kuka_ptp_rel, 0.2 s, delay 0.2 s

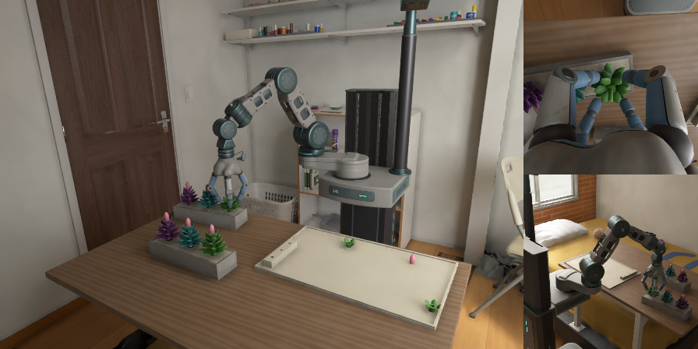R joints 76 -52 25 104 1 51 -69, 454 -326 107, 0 -2 -100, 73 69 -1, 57, tips 0 -38 158, 39 0 158, 0 38 158, -37 0 158. Torso joints 585. Base. Camera 1450 539 601, -78 -55 -30, -57 82 -4

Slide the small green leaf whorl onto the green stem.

PTP_REL {A1 -0.07, A2 0.08, A3 -0.49, A4 -0.15, A5 0.02, A6 0.63, A7 -0.04}
GRIP(62.6)
